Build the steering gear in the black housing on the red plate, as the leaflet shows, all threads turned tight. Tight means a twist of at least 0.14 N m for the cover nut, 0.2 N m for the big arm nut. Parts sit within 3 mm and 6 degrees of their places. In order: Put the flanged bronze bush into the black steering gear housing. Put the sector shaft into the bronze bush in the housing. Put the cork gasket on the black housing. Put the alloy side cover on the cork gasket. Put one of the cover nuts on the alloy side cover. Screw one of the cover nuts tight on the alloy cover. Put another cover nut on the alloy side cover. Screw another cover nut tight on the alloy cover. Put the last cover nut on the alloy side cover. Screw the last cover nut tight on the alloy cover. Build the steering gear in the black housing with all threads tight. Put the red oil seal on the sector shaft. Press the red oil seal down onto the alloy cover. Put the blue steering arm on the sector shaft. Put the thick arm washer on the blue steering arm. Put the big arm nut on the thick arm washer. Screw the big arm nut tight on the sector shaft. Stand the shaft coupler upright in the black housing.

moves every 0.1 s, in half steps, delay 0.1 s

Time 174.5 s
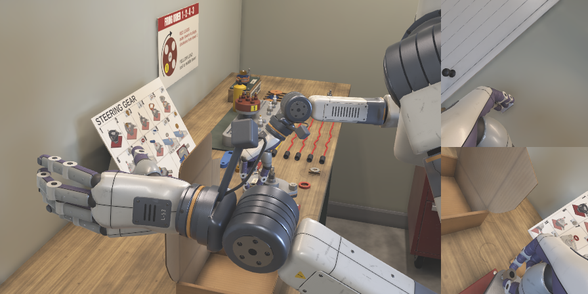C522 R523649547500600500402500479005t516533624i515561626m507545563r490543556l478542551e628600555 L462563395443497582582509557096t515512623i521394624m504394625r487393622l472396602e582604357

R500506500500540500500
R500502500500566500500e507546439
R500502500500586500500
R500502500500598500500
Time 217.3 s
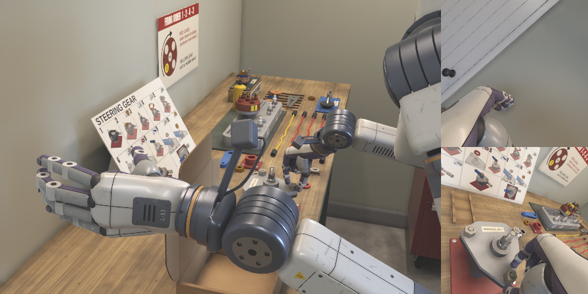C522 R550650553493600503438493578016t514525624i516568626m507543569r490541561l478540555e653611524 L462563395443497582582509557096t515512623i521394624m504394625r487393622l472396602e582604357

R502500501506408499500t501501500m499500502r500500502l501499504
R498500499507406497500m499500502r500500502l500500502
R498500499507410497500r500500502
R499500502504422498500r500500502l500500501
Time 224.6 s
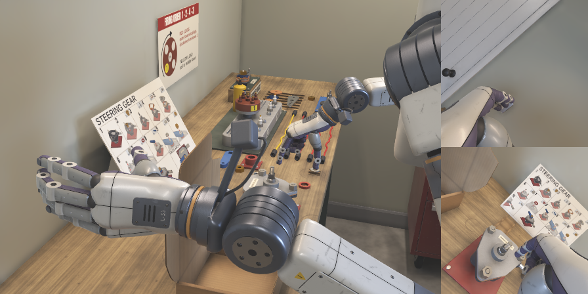C522 R555641565494600502401494511049t515503624i515590626m506544574r490540566l479539559e662574565 L462563395443497582582509557096t515512623i521394624m504394625r487393622l472396602e582604357

R535556602499474494500t501511485i501489483
R534558599501476496500t500505491i501490484
R534564596501474496500t501505493i501498492
R531568589501474496500t500502498i500501501
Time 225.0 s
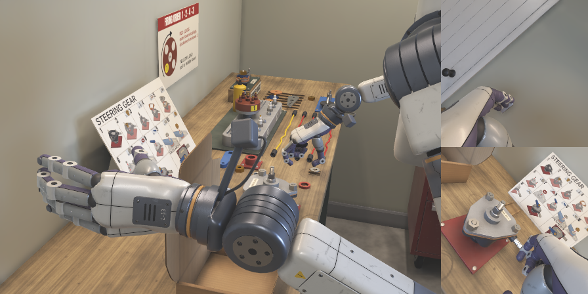C522 R562653586498600501400498493032t516514610i516578609m506544574r490540566l479539559e657571569 L462563395443497582582509557096t515512623i521394624m504394625r487393622l472396602e582604357

R529570580498474496500t500507498i500496501m500500498r500500498l500501499
R521566560500482497500t499501501i500498499m499500500r499500500l500501500
R514554535501490498500t500504500i501494496m500500498r500500498l500500499
R507532515501496498500t500507500i501492496m500500497r500500497l500500497
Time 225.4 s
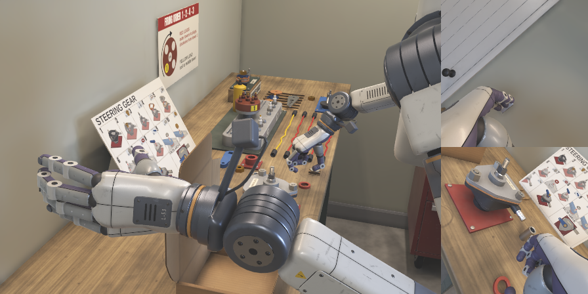C522 R567667600500600500402500478027t516518608i516576609m506544573r490540565l479540559e648582566 L462563395443497582582509557096t515512623i521394624m504394625r487393622l472396602e582604357

R504512505t500498499i500502500m500500501r500500501l500499501
Rt500496499r500500502l500500502
Rr500500502l500500502
R500500500r500500501
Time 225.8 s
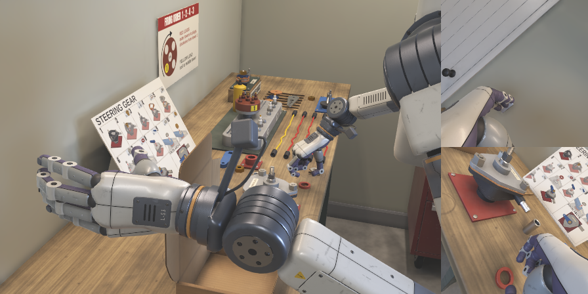C522 R568670601500600500403500477027t516518607i516576608m506543574r490540565l478539559e647584566 L462563395443497582582509557096t515512623i521394624m504394625r487393622l472396602e582604357

R500510500
R501526498
R501538498
R500538500
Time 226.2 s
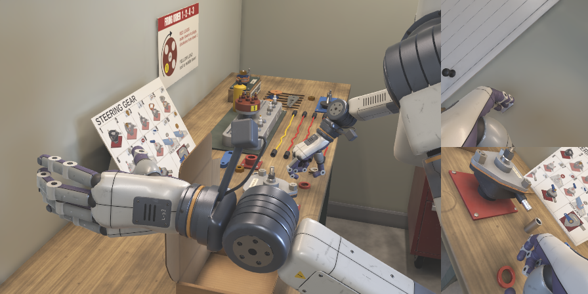C522 R568673601500600500403500477029t516517607i516577608m506544574r490540566l478539559e645586564 L462563395443497582582509557096t515512623i521394624m504394625r487393622l472396602e582604357

R500528500
hold
hold
hold
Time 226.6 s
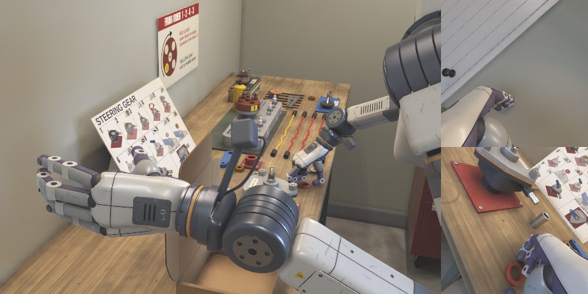C522 R568678601500600500403500477029t516517607i516577608m506544574r490540566l478539559e643589563 L462563395443497582582509557096t515512623i521394624m504394625r487393622l472396602e582604357

Rt501506500i501495500
hold
Rt501505499i501495500
Ri500495500
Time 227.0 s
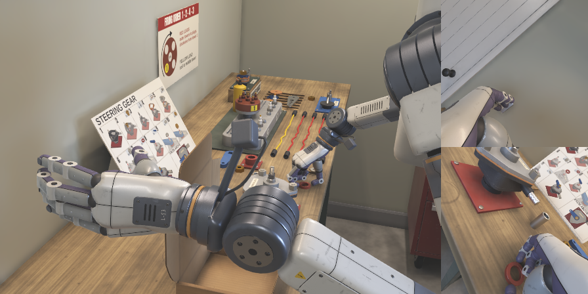C522 R568678601500600500403500477021t517522607i517572608m506544574r490540566l478539559e643589563 L462563395443497582582509557096t515512623i521394624m504394625r487393622l472396602e582604357

Ri500495500
Rt500499500i500495500
Rt499497500i500499499
Rt499501500i500498499m500500498r500500499l501500499
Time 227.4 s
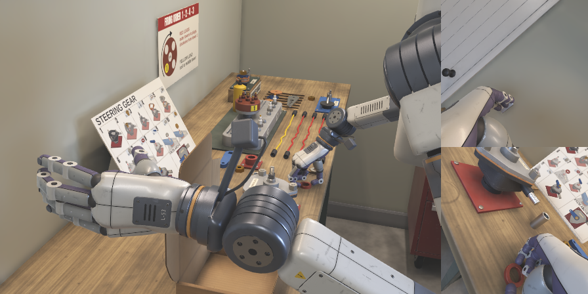C522 R568678601500600500403500477020t517521606i517568608m506544574r490540566l478539559e643588563 L462563395443497582582509557096t515512623i521394624m504394625r487393622l472396602e582604357

Rt500503499m500500497r500500497l501500497
Rt501504499i501496499m500500497
Ri501495499m500500497r500500497
Rt500503499m500500497r500500497l500500498
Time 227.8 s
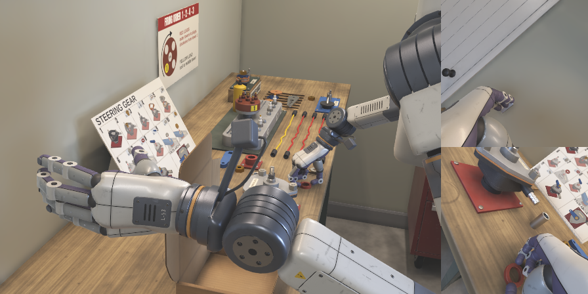C522 R568678601500600500403500477018t517523606i517568608m506544571r490540563l479539557e643588563 L462563395443497582582509557096t515512623i521394624m504394625r487393622l472396602e582604357

Rm500500497l500500498
Rm500500497r500500497l500501498
hold
Rt499502499m500500497r500501498l500501498
R500494500
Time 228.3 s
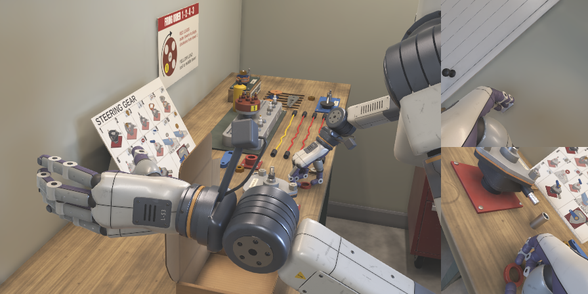C522 R568677601500600500403500477018t517523607i517568608m506544567r490540560l479540554e643588563 L462563395443497582582509557096t515512623i521394624m504394625r487393622l472396602e582604357

R498484499
R497470500m500501499r500501499l500501499
R498460499
R495440494500506500500
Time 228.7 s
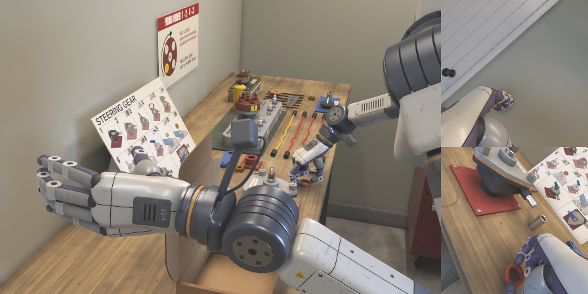C522 R567673601500600500403500477018t517523607i517568608m506544565r490541558l478541553e646585565 L462563395443497582582509557096t515512623i521394624m504394625r487393622l472396602e582604357

R489422485499514502500r500501499
R482412474499520502500
R475416462498522499500
R465424453498522499500
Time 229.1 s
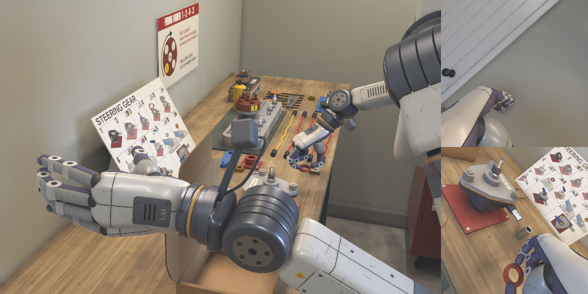C522 R565658598500600500401500487018t517523607i517568608m506545565r490542557l478541552e654574569 L462563395443497582582509557096t515512623i521394624m504394625r487393622l472396602e582604357

R458430445499524502500
R453440439497524500500
R449450434497524500500
R449460431498524499500
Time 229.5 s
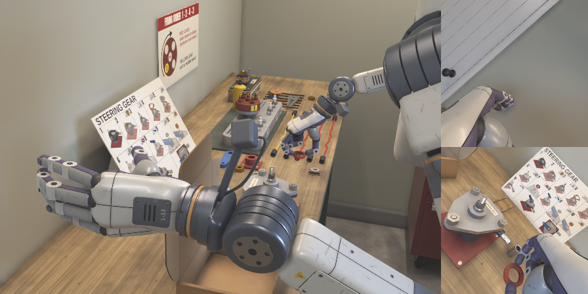C522 R556644586500600500400500503018t517523607i517568608m506545565r490542557l478541552e655568571 L462563395443497582582509557096t515512623i521394624m504394625r487393622l472396602e582605357

R447466427498524499500
R445472426497524500500
R442478426499524502500
R444488427500520500500
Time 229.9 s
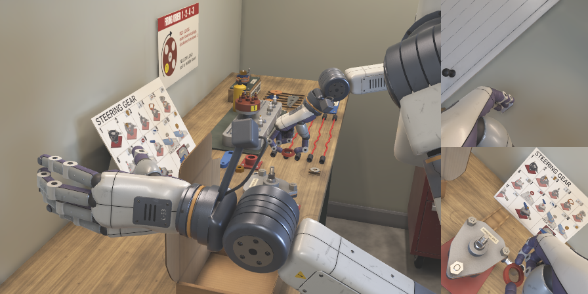C522 R546637571500600498402501520018t517523607i517568608m506545565r490542557l478541552e650578568 L462563395443497582582509557096t515512623i521394624m504394625r487393622l472396602e582605357

R446496431500516500500
R464510451
R480520470500504500500
R493518490
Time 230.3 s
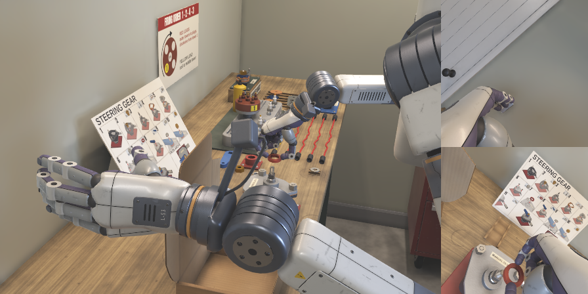C522 R537638558500600499404500529018t517523607i517568608m506545565r490542557l478541552e642589563 L462563395443497582582509557096t515512623i521394624m504394625r487393622l472396602e582605357

hold
hold
hold
hold
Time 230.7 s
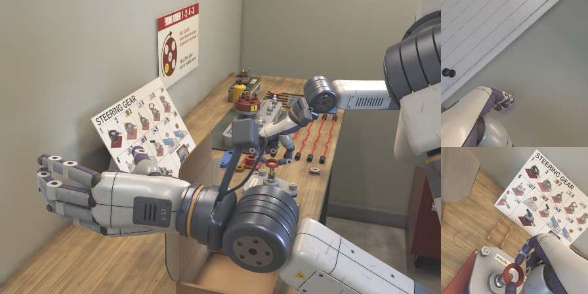C522 R536639558500600498404500529018t517523607i517568608m506545565r490542557l478541552e642590563 L462563395443497582582509557096t515512623i521394624m504394625r487393622l472396602e582604357

R501500498493500503500
R503502500486500505500
R503510502489500505500
R502516501
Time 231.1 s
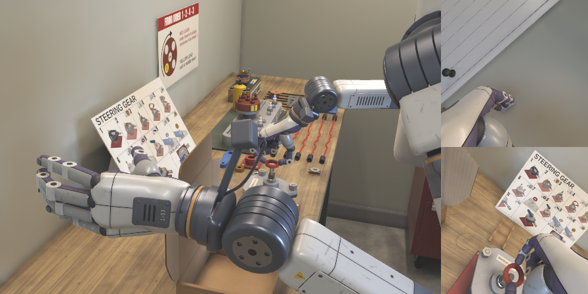C522 R536640558498600493404500529018t517523607i517568608m506545565r490542557l478541552e643589563 L462563395443497582582509557096t515512623i521394624m504394625r487393622l472396602e582604357

R500522500499500502500
R498522499
R500522500
R500520500
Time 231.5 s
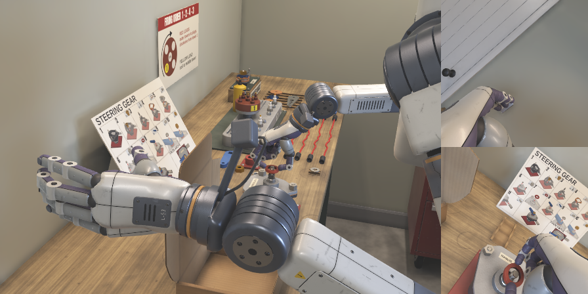C522 R536644557497600492404500529018t517523607i517568608m506545565r490542557l478541552e644590562 L462563395443497582582509557096t515512623i521394624m504394625r487393622l472396602e582604357

R500514500
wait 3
Rt499501500i500497499
Rt501500500i500499500
Rt500498500i500502500
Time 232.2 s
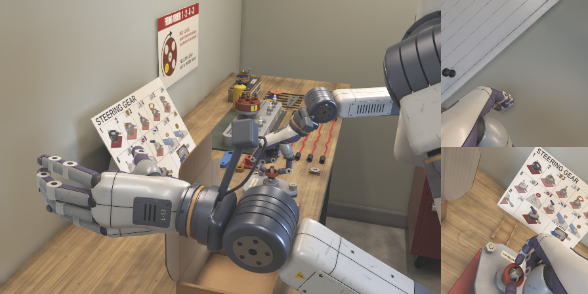C522 R536646557497600492404499529019t517523607i517568608m506545565r490542557l478541552e643591561 L462563395443497582582509557096t515512623i521394624m504394625r487393622l472396602e582604357

Rt500495500i500505500
Rt498492500i499510499m500499502r500500502l500500502
Rt499495500m500499505l500499504
Ri499504500m500500506r500498506
Rm500500506r500499504l501498503
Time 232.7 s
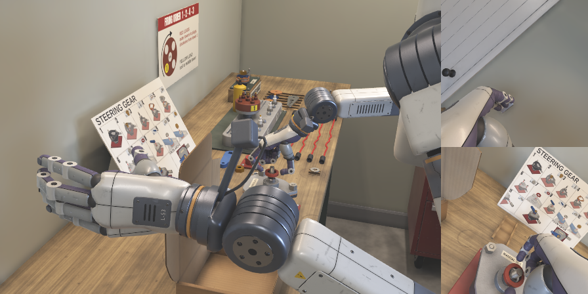C522 R536646557497600492404500529030t516516607i516578607m506544568r490542559l478541555e643591561 L462563395443497582582509557096t515512623i521394624m504394625r487393622l472396602e582604357

R500488500m500500505r499500504l501499503
R500468500r500500502l501499503
R500450500r500500502l500500502
R500444500r500500502
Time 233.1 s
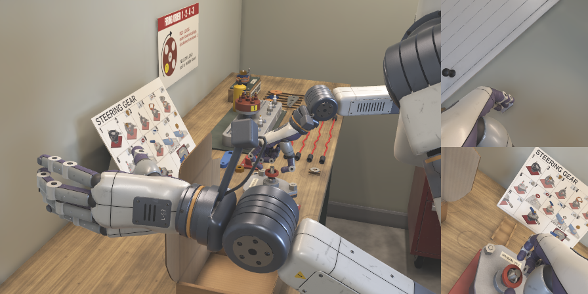C522 R536642557497600492404499529029t516516607i516577608m506544574r490541564l479539559e644589562 L462563395443497582582509557096t515512623i521394624m504394625r487393622l472396602e582604357

R502456501r500500502l500500501
R500476500
hold
hold
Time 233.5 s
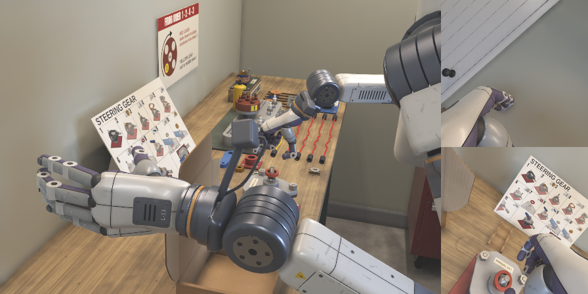C522 R536635557497600492404499529029t516516607i516577608m506544574r490541566l479539560e644587564 L462563395443497582582509557096t515512623i521394624m504394625r487393622l472396602e582604357

hold
Rt500500501i500501501m500500501
Rt501496508i500507510m500501512
Rt504486515i502517516m499514535
Rt500478515i505524514m499537547
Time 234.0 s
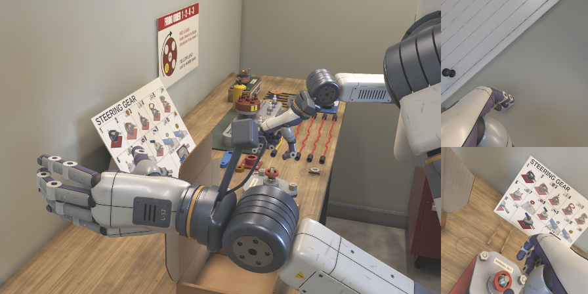C522 R536635557497600492404499529039t517511615i516586619m506545589r490541566l479539560e644587564 L462563395443497582582509557096t515512623i521394624m504394625r487393622l472396602e582604357

Rt497477508i507519506m501557537
Rt500485501i506509500m502549516
Rt499493499i503502499m501528502
Rm500511499
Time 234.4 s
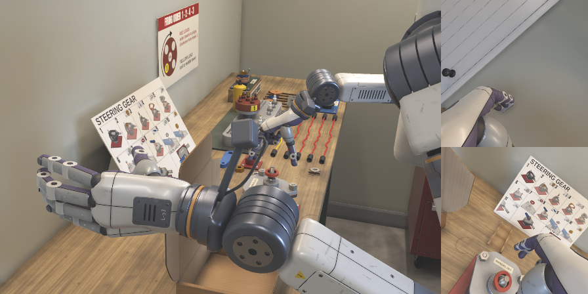C522 R536635557497600492404499529096t517489623i523605625m506602625r490541566l479539560e644587564 L462563395443497582582509557096t515512623i521394624m504394625r487393622l472396602e582604357

Rt498499500m500504500
R500504500501500498500t499516501i501485501m500487500
R500508500504500498500t499512501i501484501m500487500
R500512500507502497500t500513501i500486501m500488500
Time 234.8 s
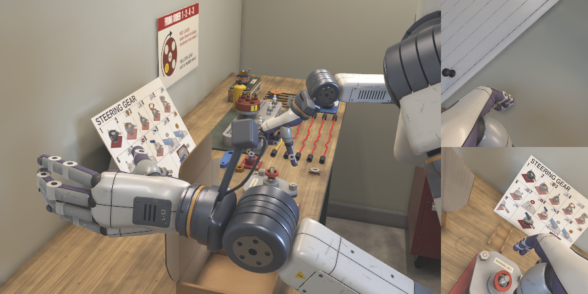C522 R536635557498600493404500529082t515497624i524593625m506595625r490541566l479539560e643587564 L462563395443497582582509557096t515512623i521394624m504394625r487393622l472396602e582604357

R500514500507502497500i500488500m500488500
R500516500507502497500i500487500m500488500
R500516500507500497500t500502498i500488500m500488500
R500512500507500497500t500508499i500488500m500488500
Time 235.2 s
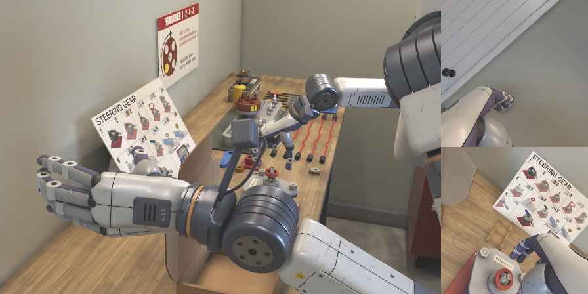C522 R536638558499600498405500530061t515504625i524578625m506582625r490541566l479539560e642589563 L462563395443497582582509557096t515512623i521394624m504394625r487393622l472396602e582604357

Rt500510500i500488500m500488500
Rt500511500i500488500m500488500
Rt500511500i500495500m500489500
Rt500511500i500496500m500495500
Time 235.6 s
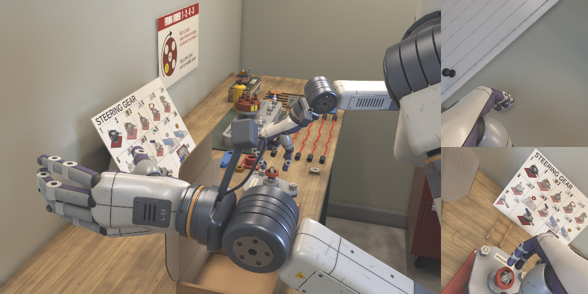C522 R536639558500600500405500530035t515516625i524565626m506567625r490541566l479539560e642590562 L462563395443497582582509557096t515512623i521394624m504394625r487393622l472396602e582604357

Rt500511500m500496500
Rt500511500
Rt500505499i499496499m500495499r500500499l500500499
Rt500504500i500499500m500499500r500499500l501500500
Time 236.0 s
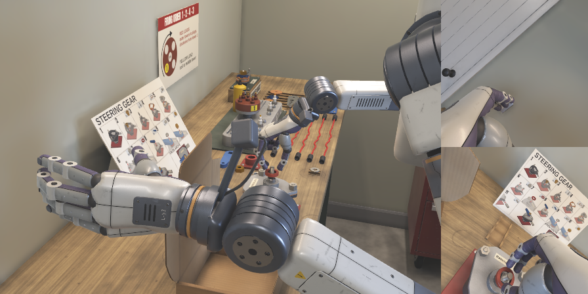C522 R536639558500600500405500530019t515528624i524563625m506563625r490541566l479539560e642590562 L462563395443497582582509557096t515512623i521394624m504394625r487393622l472396602e582604357

Rt500506498i499497499m500497499r500500499l500500499
Rt501514496i499494498m500495498r500500497l500500498
Rt500501500i500501500m500501500r500500501l500500501
Rm500503501r500500501l500500501
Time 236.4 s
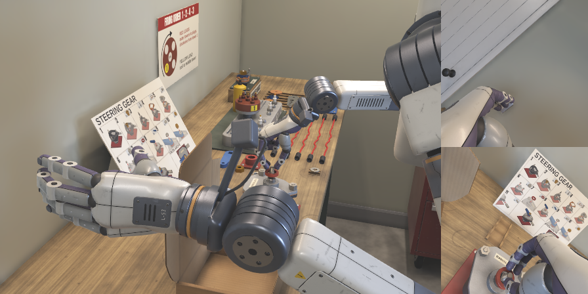C522 R536639558500600500405500530007t516536622i523558624m506559624r490540564l478539558e642590562 L462563395443497582582509557096t515512623i521394624m504394625r487393622l472396602e582604357

R500500500t499493503
hold
Rt500499500
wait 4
R500506500
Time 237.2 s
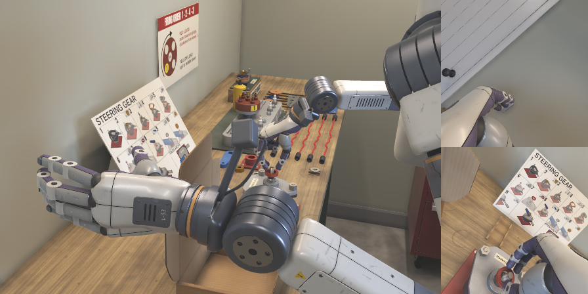C522 R536639558500600500405500530017t515531624i523562625m506562625r490540566l478539560e642590562 L462563395443497582582509557096t515512623i521394624m504394625r487393622l472396602e582604357

R500516500
R500522500
R500526500
R503530500
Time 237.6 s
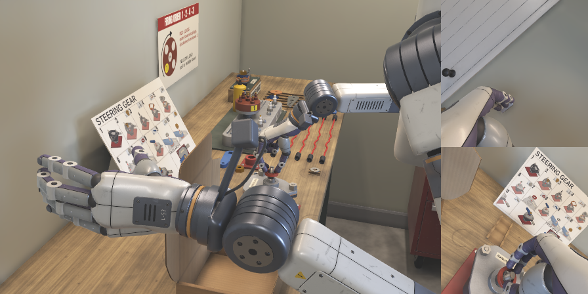C522 R536641558499600500405499530017t515530624i523562625m506562624r490540566l478539560e642591561 L462563395443497582582509557096t515512623i521394624m504394625r487393622l472396602e582604357

R504536498m500502501
R503538500t501501500
R503540500i500501501
R503532500t501503500i500499500m500500501
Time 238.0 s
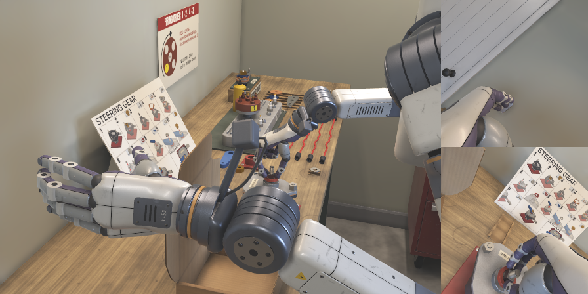C522 R536646558499600500405499530017t515530624i523562625m506561624r490540566l478539560e642593560 L462563395443497582582509557096t515512623i521394624m504394625r487393622l472396602e582604357

R504526498t501507498i500498499m500499500r500500498l501500498
Rt501509498i500497499m500498500r500500497
Rt501508498l501500497
R503510500t502510498i499496499m500497500r500500497
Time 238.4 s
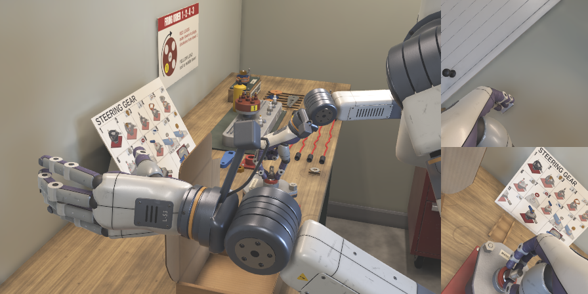C522 R536646558499600501405499530017t514530624i524562625m506562624r490540563l479539557e642593560 L462563394443497582582509557096t515512623i521394624m504394625r487393622l472396602e582604357

R503484500t502511498m500496500r500500497l501500497
R502458501r500500497
R500440500t501506498r500500497l500500498
R501450498t500497501i501502501m500502501r500500497l500500498
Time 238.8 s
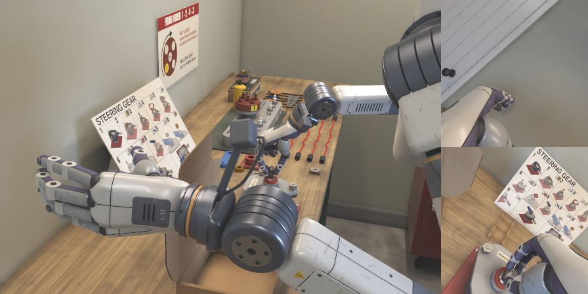C522 R536640558500600500405500530007t516536623i523559624m506558624r491540560l479539555e642590562 L462563395443497582582509557096t515512623i521394624m504394625r487393622l472396602e582605357

R500472497t499494501i501504501m500505501r500500505l500500504
Re498492506
hold
R500502503l500500502
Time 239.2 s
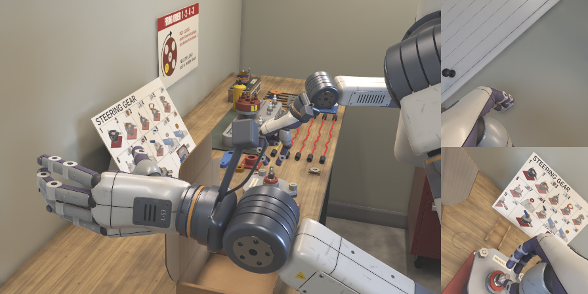C522 R536636558500600500405500530017t515531624i524563625m506563625r491540565l479539558e642589563 L462563395443497582582509557096t515512623i521394624m504394625r487393622l472396602e582604357

Rr499500502
Rl500500501 B501495501
B503487504
B506477508
